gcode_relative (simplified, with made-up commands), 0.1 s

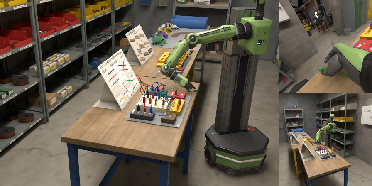R 215 -542 839, -9 79 -60, 99 10 -2, 13, tips 15 27 125, 15 66 126, 6 44 74, -10 40 66. Base. Camera 2138 -1386 1676, -89 22 -40, 23 97 1

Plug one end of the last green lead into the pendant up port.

G91 G1 X0.0 Y2.9 Z-2.2 A0.0 B-0.1 C0.2 S13.0
